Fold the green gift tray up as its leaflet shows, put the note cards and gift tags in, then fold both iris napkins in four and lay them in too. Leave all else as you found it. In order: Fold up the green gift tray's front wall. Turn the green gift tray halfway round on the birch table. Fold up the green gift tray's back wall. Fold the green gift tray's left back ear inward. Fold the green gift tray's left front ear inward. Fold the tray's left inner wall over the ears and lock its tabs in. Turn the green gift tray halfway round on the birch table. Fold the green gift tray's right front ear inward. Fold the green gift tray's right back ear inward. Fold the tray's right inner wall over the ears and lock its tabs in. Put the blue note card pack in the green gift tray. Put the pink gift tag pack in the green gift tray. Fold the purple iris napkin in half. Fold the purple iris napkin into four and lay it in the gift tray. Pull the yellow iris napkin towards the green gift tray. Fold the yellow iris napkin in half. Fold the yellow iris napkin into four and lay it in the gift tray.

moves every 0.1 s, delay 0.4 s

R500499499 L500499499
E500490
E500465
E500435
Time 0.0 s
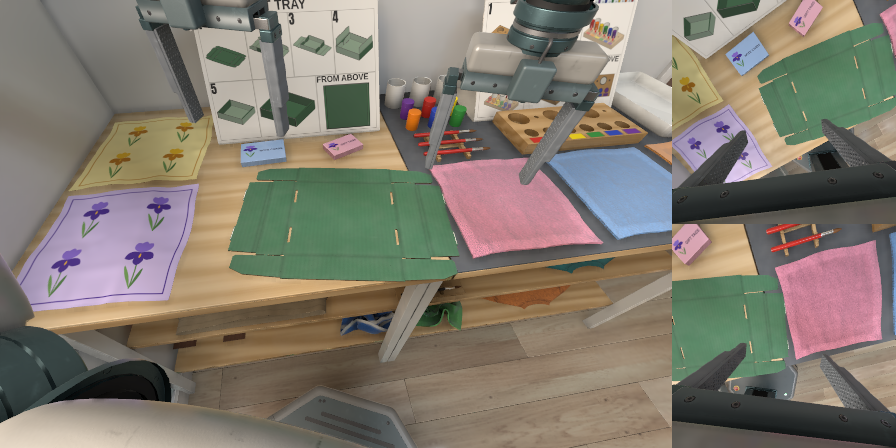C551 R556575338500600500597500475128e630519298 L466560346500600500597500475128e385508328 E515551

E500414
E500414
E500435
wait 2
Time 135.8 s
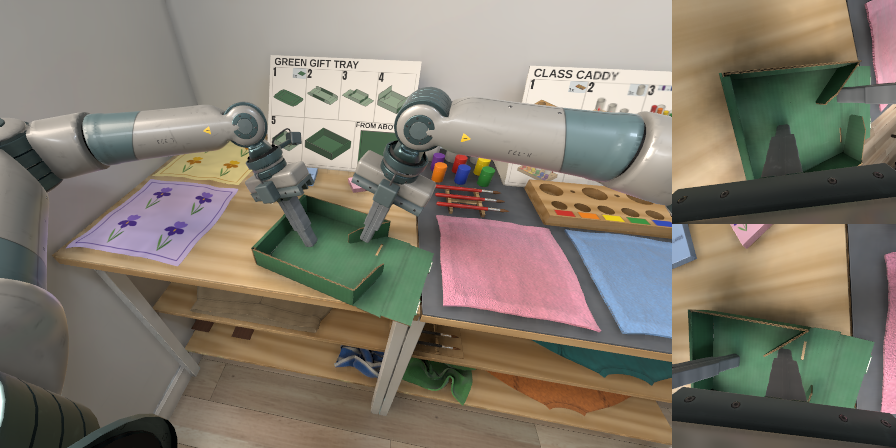C542 R517607360478597510587525457000e605543313 L489613360539590481581457460000e384553342 E520542

R505481489
R503490494
hold
hold
hold
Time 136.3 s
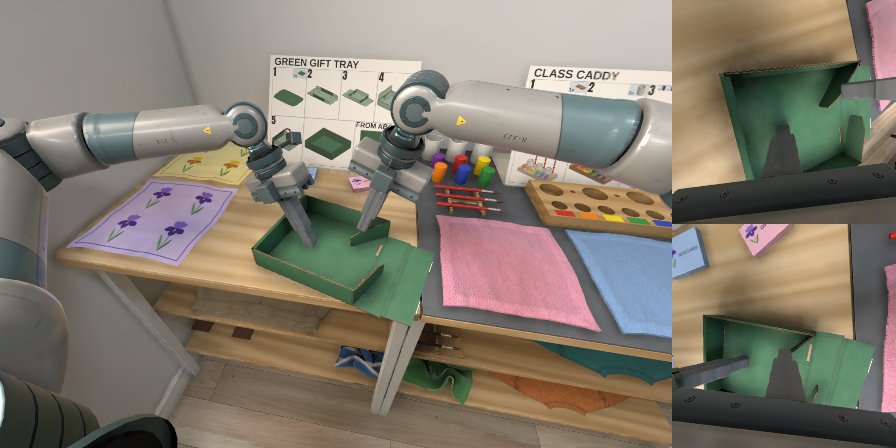C542 R516600360477597511587525457000e606538311 L489613360539590481581457460000e384553342 E520542

hold
hold
hold
R500500500
hold
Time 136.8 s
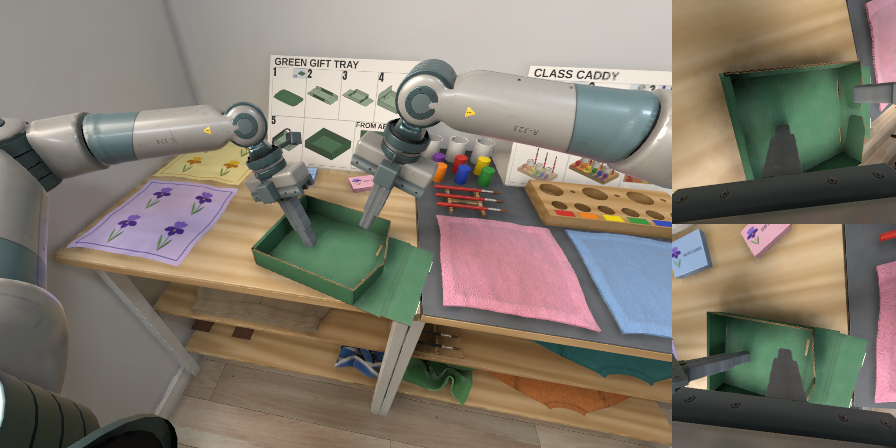C542 R517598359477597511587525457000e606538311 L489613360539590481581457460000e384553342 E520542

hold
R500500499
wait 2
R508499488501500502500
R516499476502499504500
R521499468503499506500e540504478
R521499466503500506500
R520499467503500506500
R519499467502500506500
R519499468502500506500
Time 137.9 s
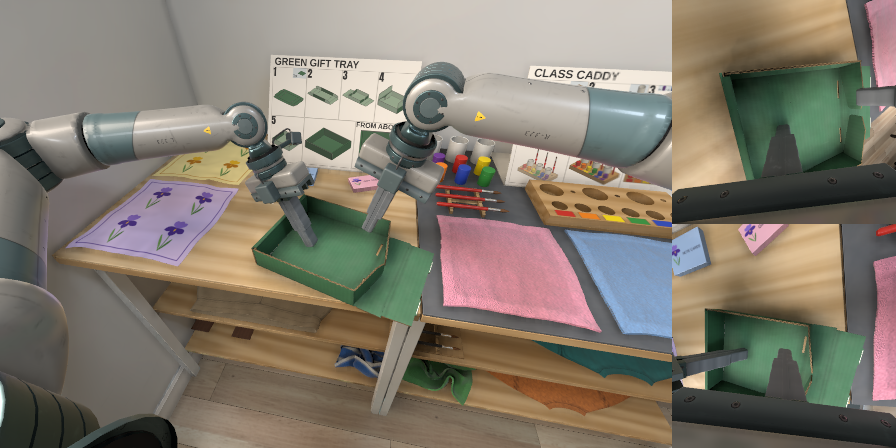C542 R520598354475596512586528458000e615539307 L489613360539590481581457460000e384553342 E520542

R517499469502499506500
R516499469502499506500
R516499469502499506500
R516500469503500506500
R515502469503500507500
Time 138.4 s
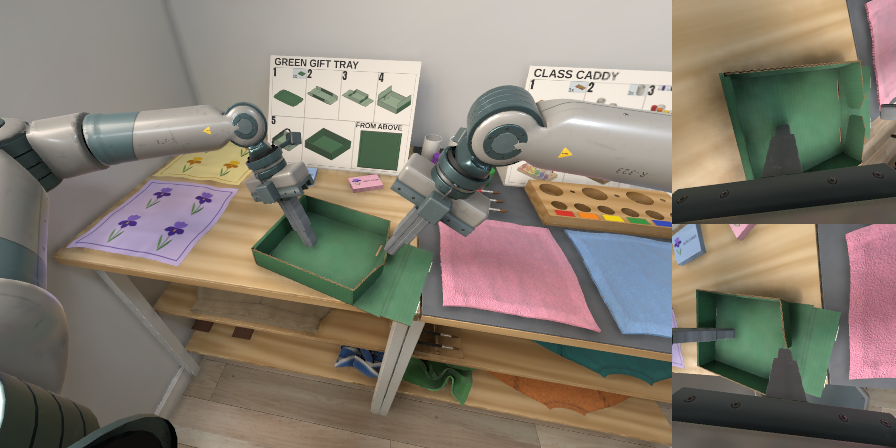C542 R529598340466592517583538460000e632542295 L489613360539590481581457460000e383553342 E520542

R515506468504500509500e533518460
R515511466504500510500
R515516466505500511500
R512520468505500511500
R508523474504500510500
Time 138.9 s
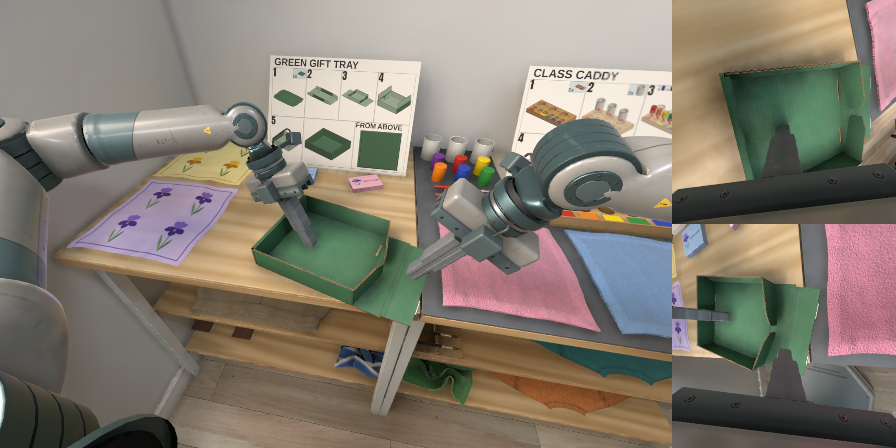C542 R536598326456587521579549462000e646548281 L489613360539590481581457460000e384553342 E520542

R504525480504499510500
R496528489503499508500
R489531496503500506500
R481530503502500504500
R478526507e489524518
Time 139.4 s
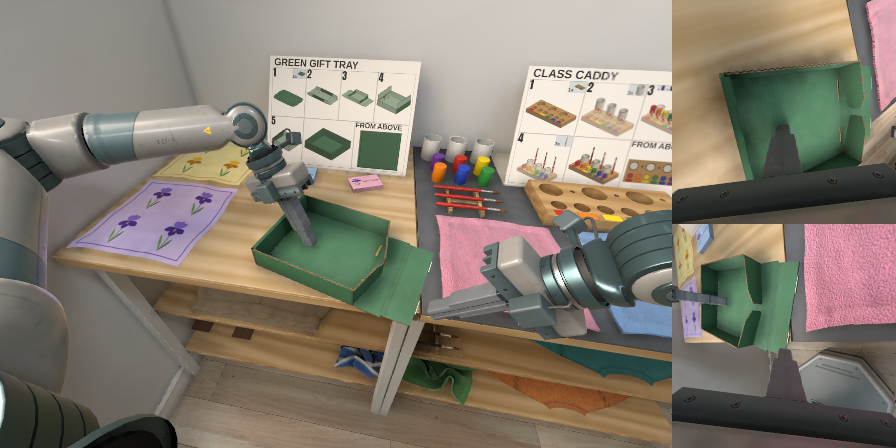C542 R541607312443577528569564466000e658562260 L488613360538590481581457460000e383553342 E520542

R481515508
R487504506
R492494503
R496487502
R498483501
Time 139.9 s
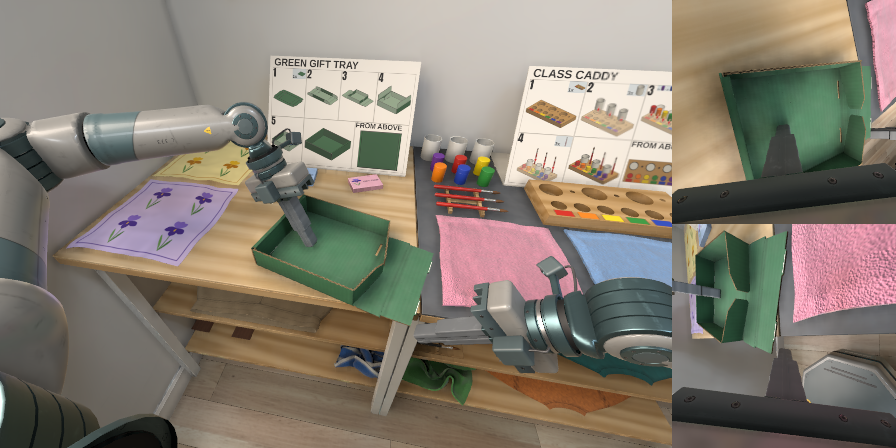C542 R536619312436571530564570469000e657574260 L488613360538591481581457460000e383553342 E520542

R498480501
R497480503
R497480504
R497479507
R497480509500500500510
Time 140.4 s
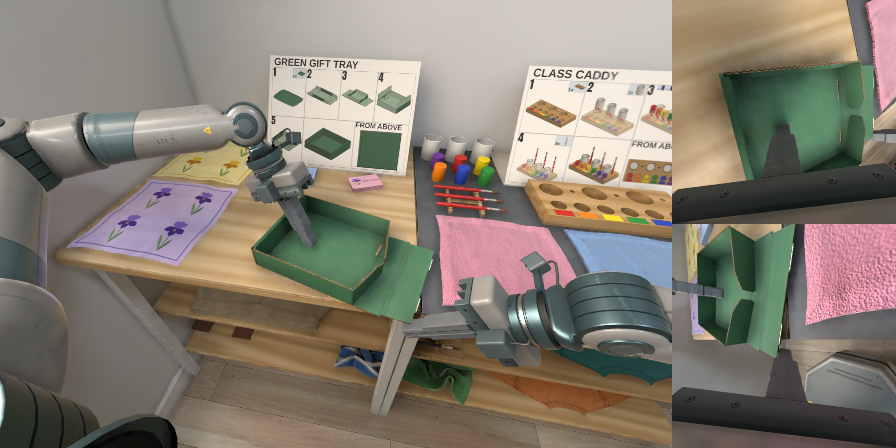C542 R532616313437571530564570469000e655572266 L488613360538590481581457460000e383553342 E520542

R498481512500500500507
R498482513500500500506
R497483515
R496485516500501498510e492484515
R496486516499501496500
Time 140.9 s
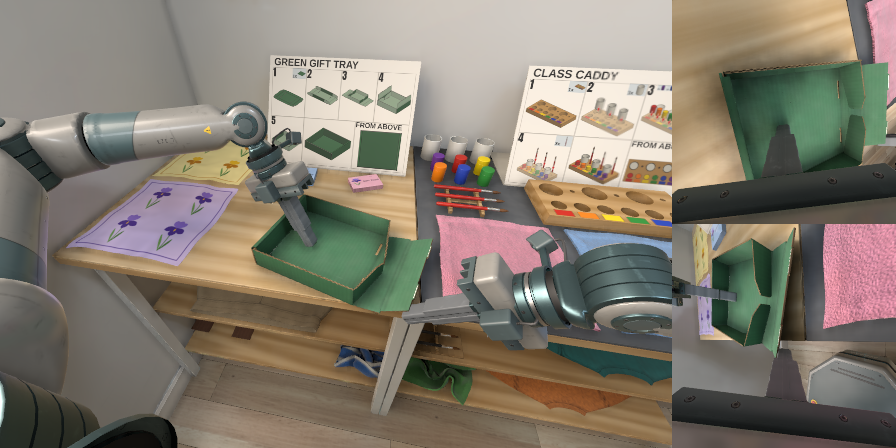C542 R531607316437572529564570469009e653566269 L489613360538590482581457460000e383553342 E520542

R495487516498501494509
R494489515496501492500
R493490515495500489507
R492491514494500487500
R490491513493500486503
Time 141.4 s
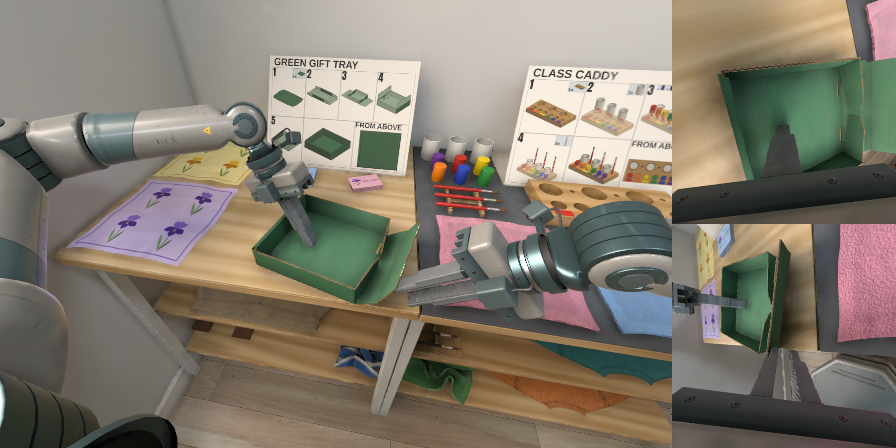C542 R530601321439573529566568468021e651560274 L489613360539590482581457460000e383553342 E520542

R489492511493501485500
R487493509493501485500
R488495507494500485500
R489496506494500487500
R491497505494500488500e465475521
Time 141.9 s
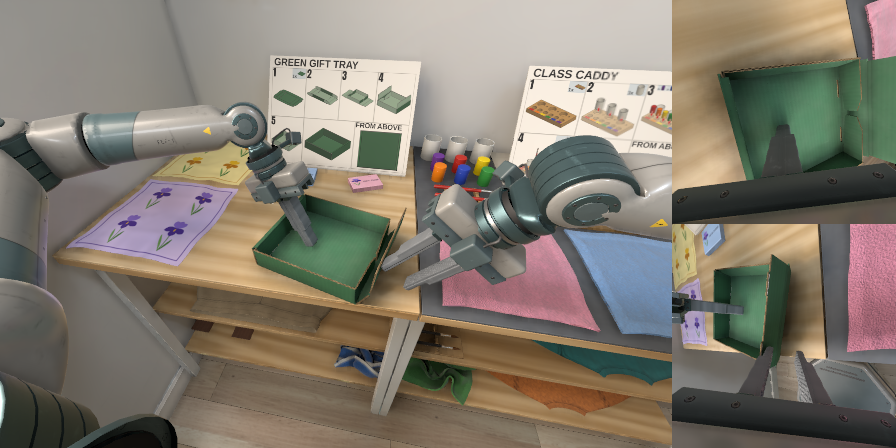C542 R527597327452585522576553464038e640548288 L489613360539590482581457460000e383553342 E520542

R492498504495501489500e467478518
R494498502497501492500
R497499501
hold
hold
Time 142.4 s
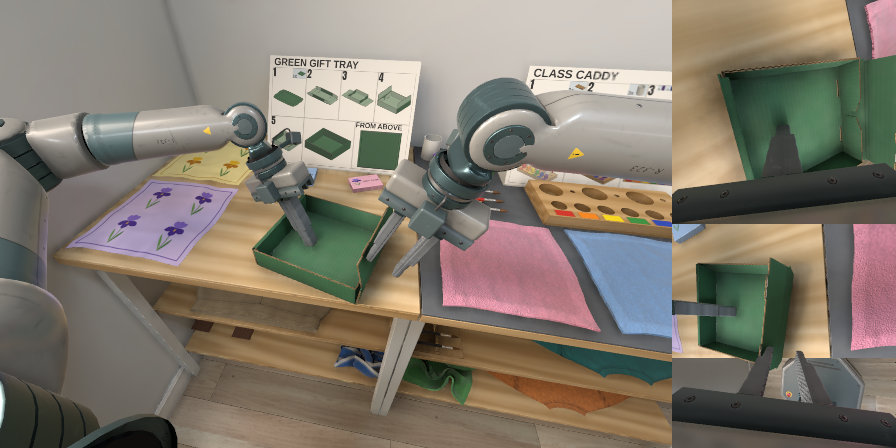C542 R521594331474596512586529459038e619533303 L489613360539590482581457460000e383553342 E520542

hold
R500500500500499500500
R499501501499499498500
R498502502498498496500
R496502502497498494500
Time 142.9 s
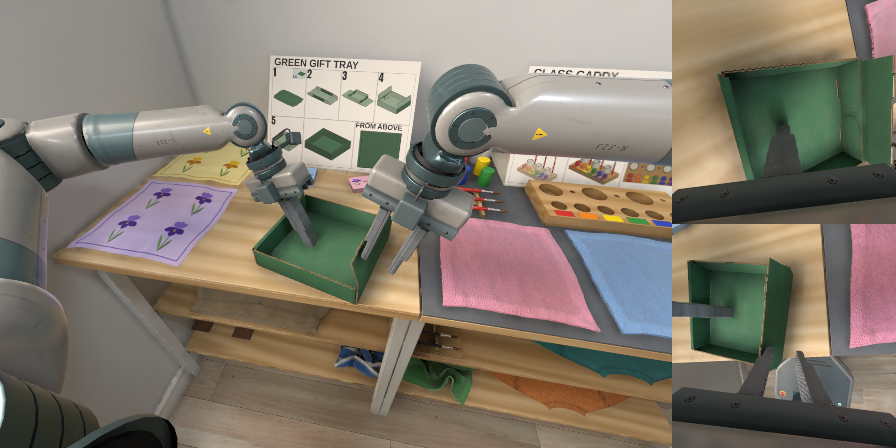C542 R520594331479597510587524458038e617531304 L489614360539590482581457460000e383553342 E520542

R496503502497499494500
R496503502498500494500
R495503502498500494500
R496504502498500494500
R495504502497500494500
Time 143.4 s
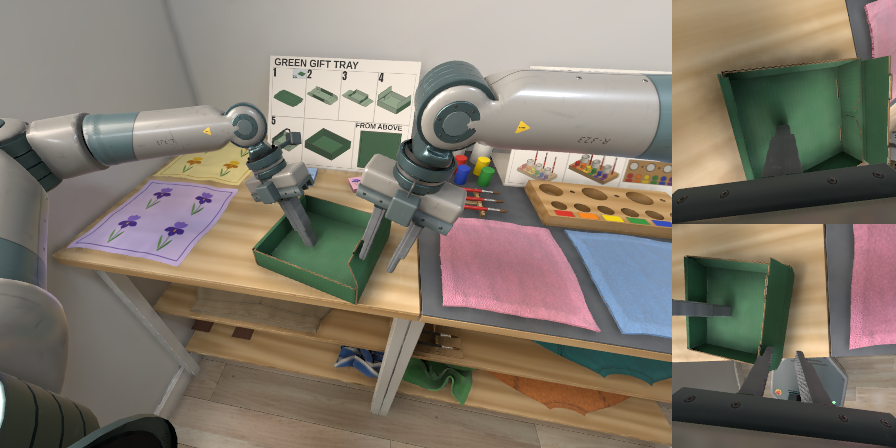C542 R519595332484599507590517459038e612530306 L489614360539590482581457460000e383553342 E520542

R496505502497500494500
R496506502497500494500
R497506501498500495500
R498507501498500496500
R498507501499500497500
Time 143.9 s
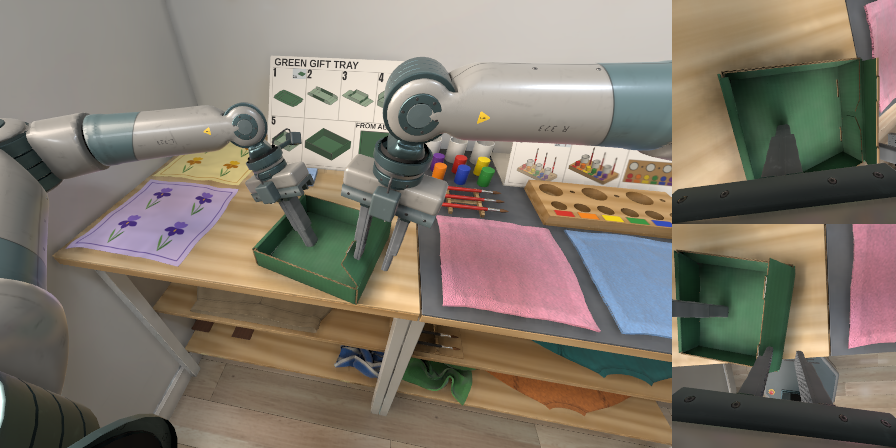C542 R517595333492600503591509459038e606528309 L489614360539590482581457460000e383553342 E520542

R498508501499500497500
R499509500499500497500
R499509500
R500509500499500498500
R500509500
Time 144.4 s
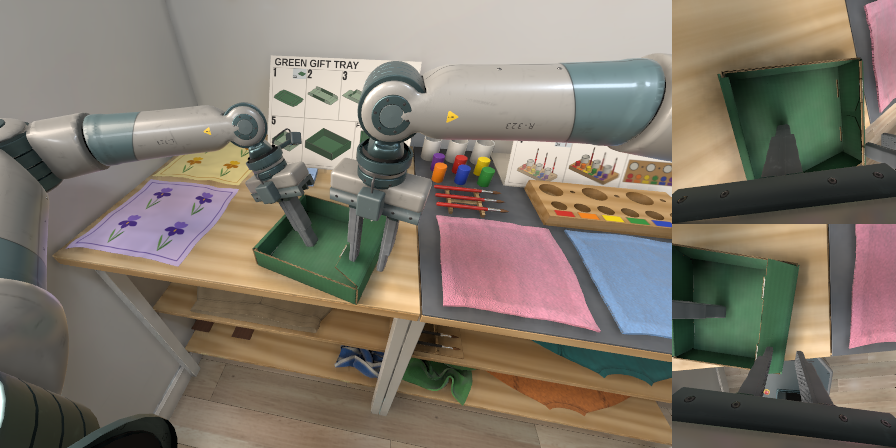C542 R515598334498600501591502459039e599527312 L489614360539590482581457460000e384553342 E520542

R500509500
R501508499
R501508499
R501508499
R501508499
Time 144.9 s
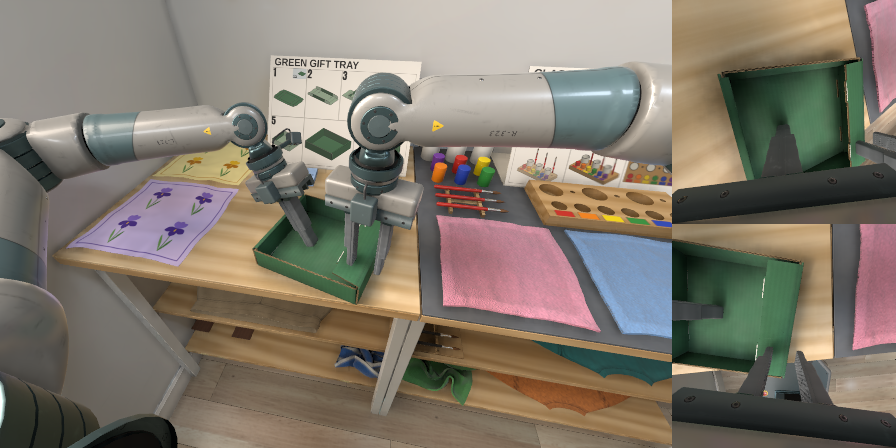C542 R515601334500600500591500459039e597529313 L489614360539590482581457460000e384553342 E520542

R501507499500500500497
R501506499
R501506499
R502507499
R502507499499500499496
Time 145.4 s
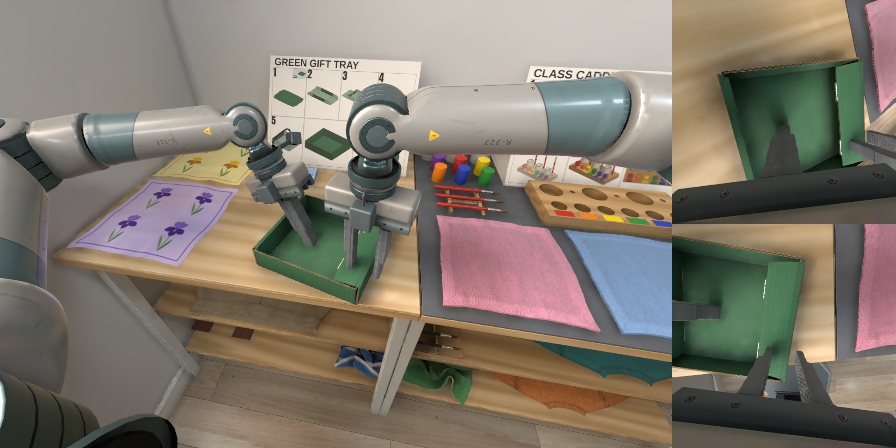C542 R515603334500600500591499459039e596530314 L489614360539590482581457460000e384553342 E520542

R502507499
R503507498
R503507498
R503508498500500499496
R502509499
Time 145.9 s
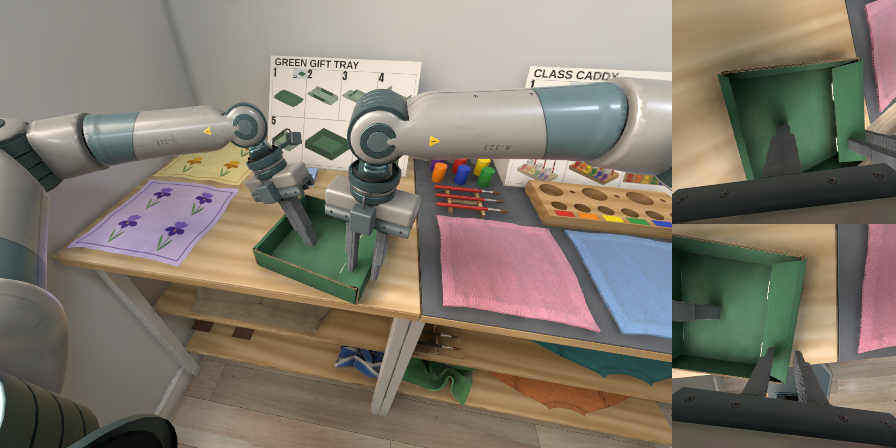C542 R515605334500600500591500459032e597531314 L489614360539590482581457460000e384553342 E520542

R502509499
R501510499
R501510499
R501510499
R501509499
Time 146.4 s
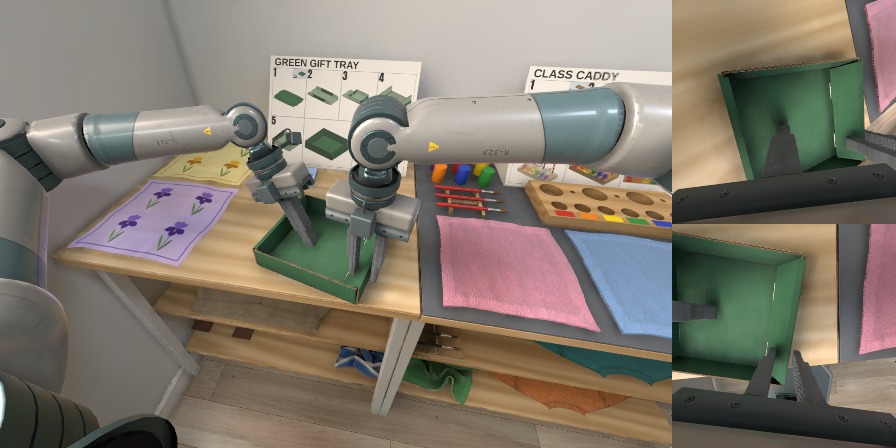C542 R515607334500600500591500459030e597533314 L489614360539590482581457460000e384553342 E520542

R501509499
R501508499
R501508500
R501507500
hold
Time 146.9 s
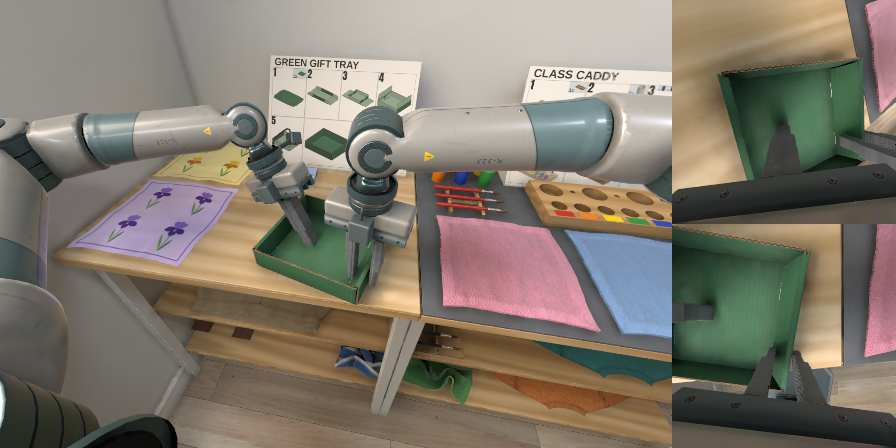C542 R514610334500600500591500459029e596535315 L489614360539590482581457460000e384553342 E520542

hold
hold
R502501499
R502501498500500500494
R503500498
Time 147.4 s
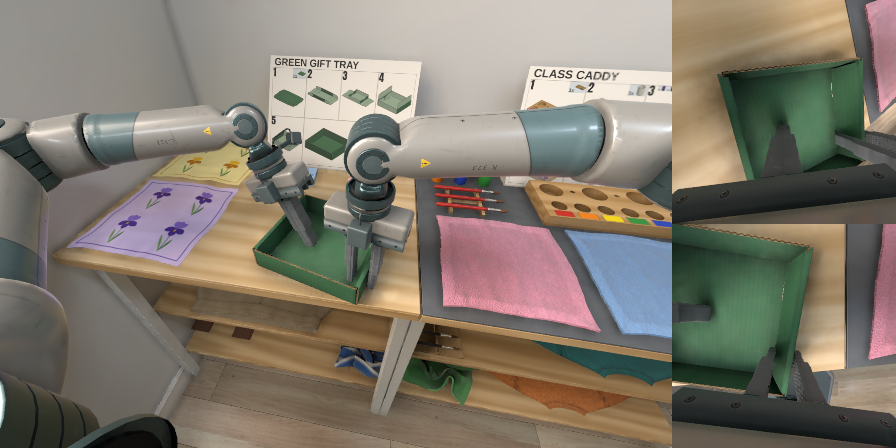C542 R514612334500600500591500459029e596536315 L489614360539590482581457460000e384553342 E520542

hold
R505500497499500499500
R505500497499500499492
hold
R506500497
hold
R506500496499500498490
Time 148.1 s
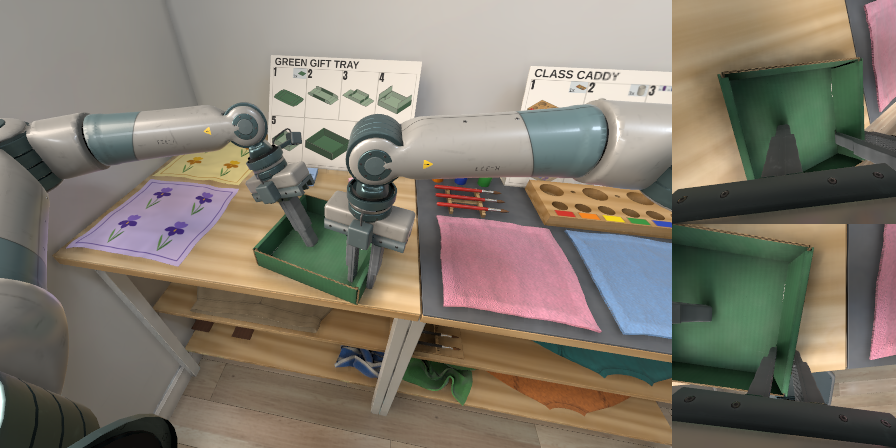C542 R514612334499600500591501459024e597536315 L489613360539590482581457460000e384553341 E520542

R506500496
hold
R506500496
R506500496498501497490
R505500496498501497490
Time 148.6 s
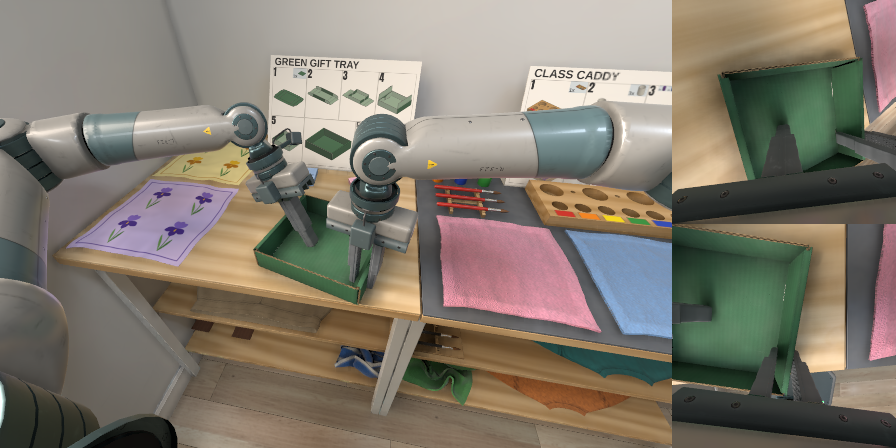C542 R515612334498600501591502459021e598536314 L489613360539590482581457460000e384553341 E520542

R504500497499500497491
R504501497499500498492
R503501497499500498493
R503501498499500498493
R503501498499500498494
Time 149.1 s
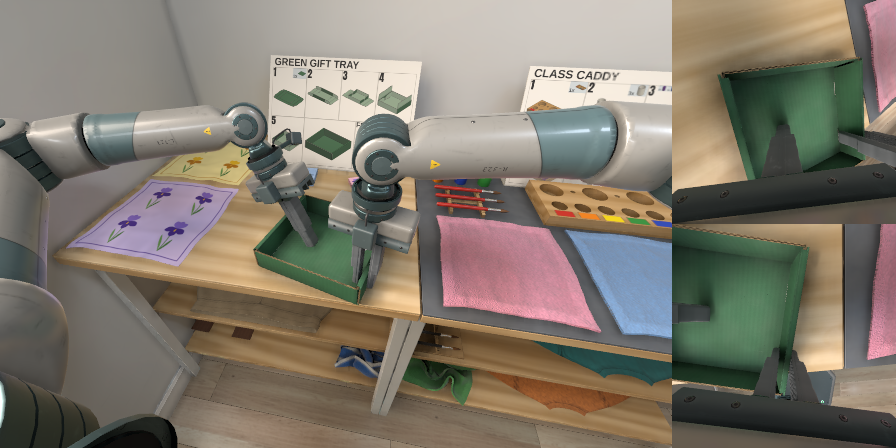C542 R515612334499600500591501458015e598536314 L489614360539590482581457460000e384553341 E520542

R502501498499500498495
R502501498499501498495
R502501498499501499495e497497500
R502501498499500499500
hold
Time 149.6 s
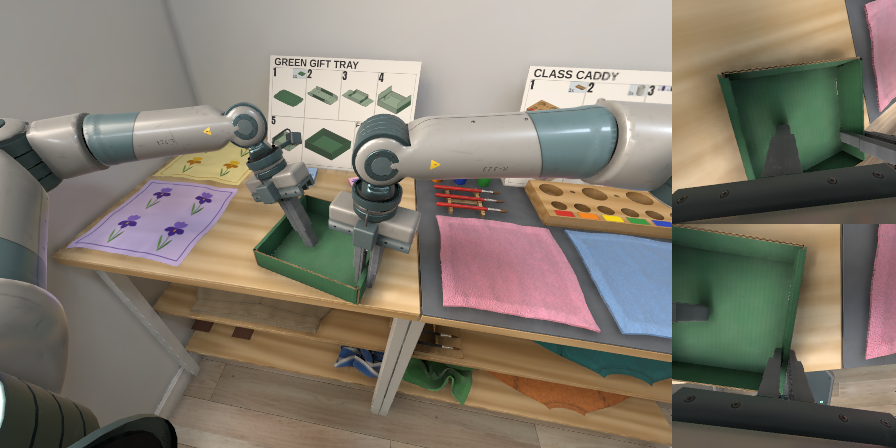C542 R516612334499600500591501459010e598536314 L489614360539590482581457460000e384553342 E520542

hold
hold
hold
hold
R501501499499500500504
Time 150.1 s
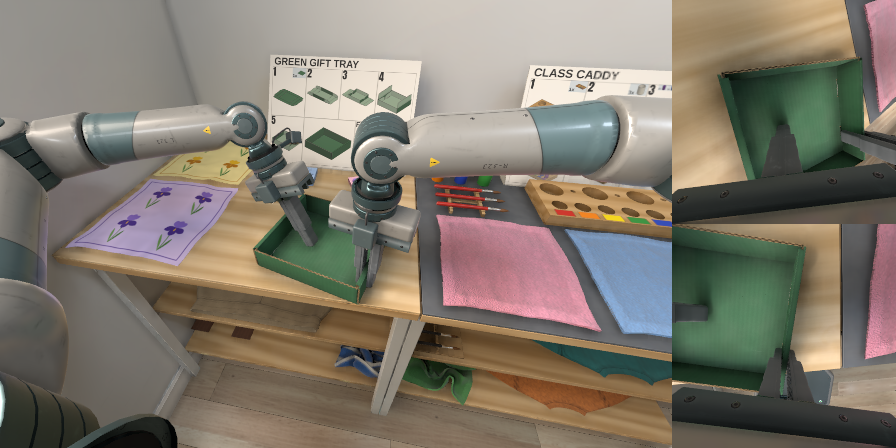C542 R516611334500600500591500459008e598534314 L489613360539590482581457460000e384553342 E520542

R501502499
R501503499
R501504498
R501505498
R501506499
R501506499
R501507499
R501508499
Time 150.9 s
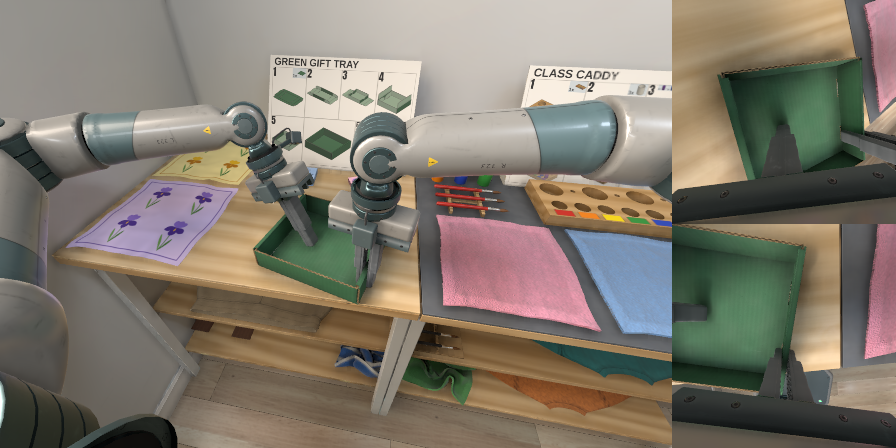C542 R516611334500600500591500459009e598534314 L489613360539590482581457460000e384553342 E520542

R501509499
R501509499
R501510498500500499504
hold
R501511498
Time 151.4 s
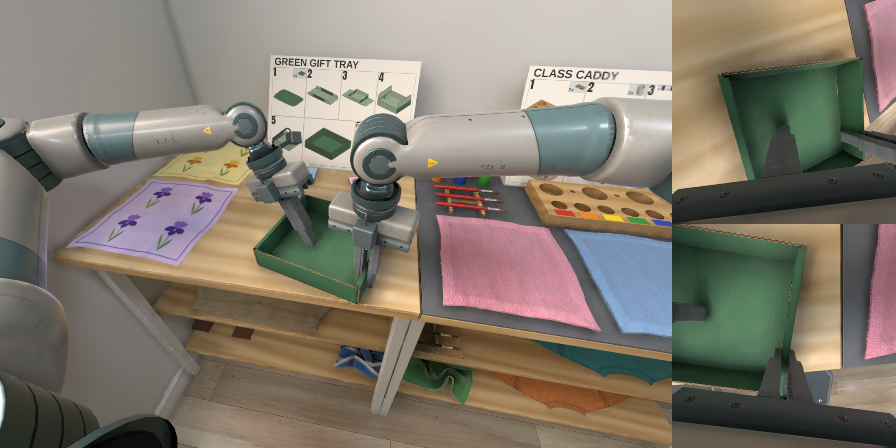C542 R516612334500600499591500459009e598535315 L489613360539590482581457460000e384553342 E520542

R501512498
hold
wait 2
R501505499 L499503498e501497501
R501503499 L499496498e501495501
R501501499 L498484498500499503500e504488502
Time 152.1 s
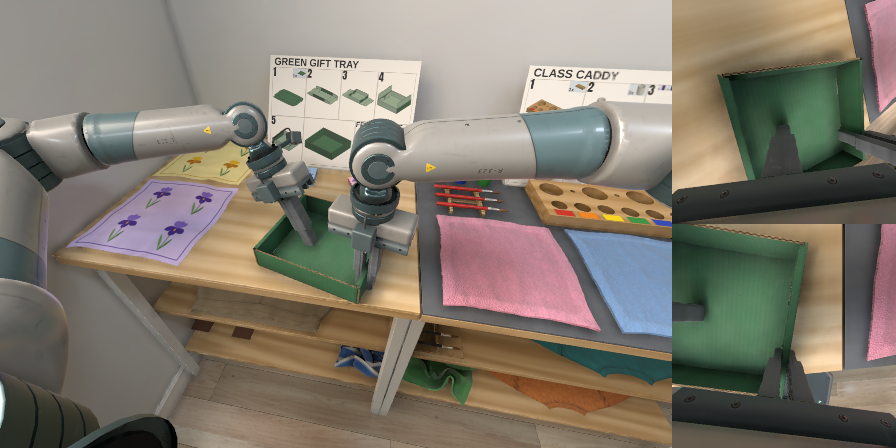C542 R516613334501600500591499459010e597536315 L489613360539590482581457460000e384553342 E520542

R501500499 L498471499501498503510
L496461504502497504508
L492460509503496505517
L486464515503496506500
R502500498 L483470520503496506527
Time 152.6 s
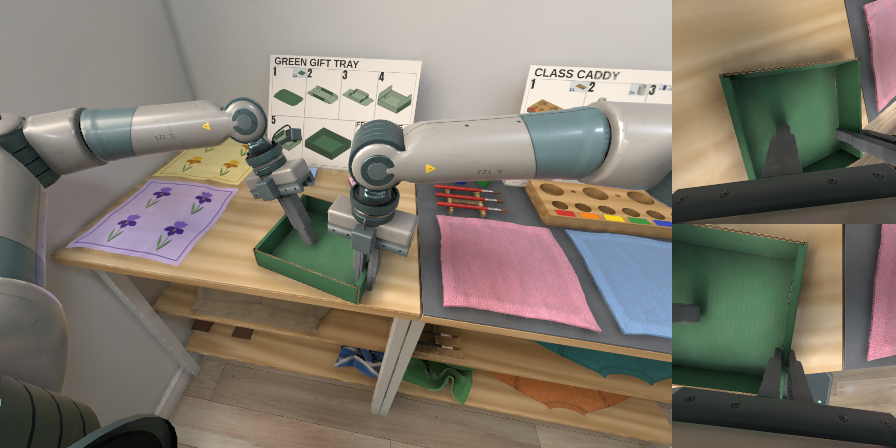C542 R516613333501600500591499459009e598535314 L489608359537591482582459461002e384549341 E520542

R506500499500499500500 L483479524504496507500
R511500501500497500500 L485487527504495507520
R516500503500495500500 L489493531504495507500e511490506
R520499504500494500500 L491495536504494507522e514490508
R523499505500493500500 L493496540504494507500
